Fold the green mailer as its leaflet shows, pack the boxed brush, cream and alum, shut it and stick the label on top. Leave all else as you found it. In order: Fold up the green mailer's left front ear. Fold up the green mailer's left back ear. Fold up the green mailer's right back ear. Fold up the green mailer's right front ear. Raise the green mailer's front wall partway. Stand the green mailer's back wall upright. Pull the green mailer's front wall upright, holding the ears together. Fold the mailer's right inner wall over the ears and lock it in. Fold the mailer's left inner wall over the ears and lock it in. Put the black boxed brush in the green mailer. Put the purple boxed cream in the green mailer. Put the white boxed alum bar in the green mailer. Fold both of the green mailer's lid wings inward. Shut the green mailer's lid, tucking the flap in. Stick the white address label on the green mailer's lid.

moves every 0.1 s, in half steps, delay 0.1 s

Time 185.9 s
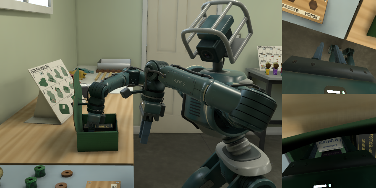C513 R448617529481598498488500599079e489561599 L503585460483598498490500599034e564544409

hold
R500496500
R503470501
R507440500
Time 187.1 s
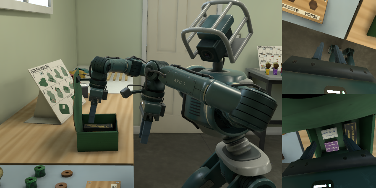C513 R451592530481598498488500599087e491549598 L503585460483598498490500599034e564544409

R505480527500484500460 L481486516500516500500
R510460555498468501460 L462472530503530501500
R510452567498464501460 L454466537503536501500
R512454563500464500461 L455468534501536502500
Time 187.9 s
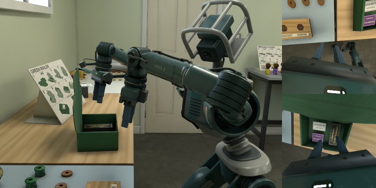C513 R455577549483598488450502587039e495547620 L489575471483598507529498596034e550536416

R512454563500462500500 L455468534502536503500e461476533
R512454563500464500500 L455468534501538502500
R512456563500464500500 L455468534501536502500
R511456561500464500500 L454470532501536502500
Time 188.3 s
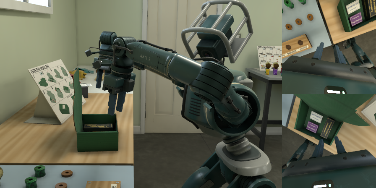C513 R458567564487598483428502569036e500545630 L479568479485598513555497583034e541531423

R508456560499464498500e526484531 L454470532501536502500
R504458558499464498500e531470528 L454470532503536501500
R490470546498464501500e520474514 L451476532503536501500
R471484529498462501500e501488495 L448484526501536502500
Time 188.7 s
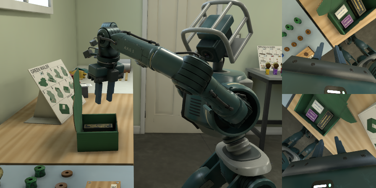C513 R460556578493597479410503543036e507540638 L467560487490598519578496562034e529529436

R449502512500462500500e482498471 L442494521502536503500
R432514496500464500500e470502450 L439500518502536503500
R424518490498464501500 L438504516501536502500
R425518491499464503500 L439504518501536502500
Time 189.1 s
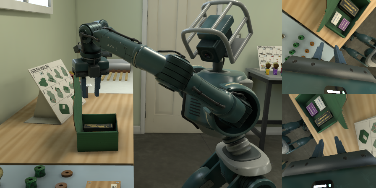C513 R450556581499597477402504519036e503540632 L456559492494597522591496541034e521530444

R432518492499466503500 L444504515501532502500
R438514490501470502500 L449504512501528502500
R452512494501478502500 L461504509501522502500
R475508497 L481502504499512503500
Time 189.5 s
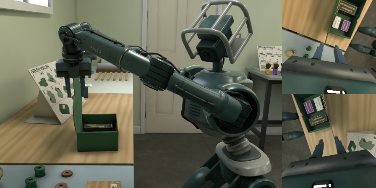C513 R435560579505597476400503493036e496539614 L444560496500597524599496517034e511534462

R493502500500498500500 L496500500
hold
R500500500501500502500
hold
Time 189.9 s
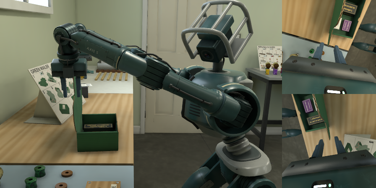C513 R432561579506597476401503488036e495539607 L441560496500597524599497511034e509534467

hold
R502524485 L500524512
R504548472 L502550522e500512472
R502560473 L500562523
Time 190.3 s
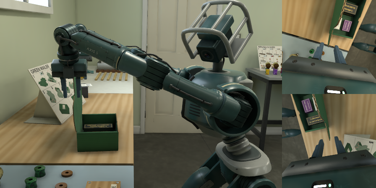C513 R432564577505597477401502488036e494542611 L441564498500597524599497511034e509536464

R504558479 L501556518
R503536489 L501534509502500499500
Re500500504
hold
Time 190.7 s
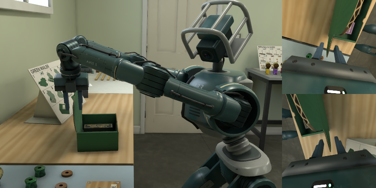C513 R433574573505597477401503488036e493547615 L441573501500597524599497512034e509539461

hold
R500500500499500498464 L500500500500500500466
hold
hold
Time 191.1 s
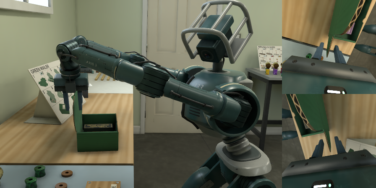C513 R433574573506597476401503488036e494546614 L441573501500597525599497512030e509539461

hold
hold
hold
hold
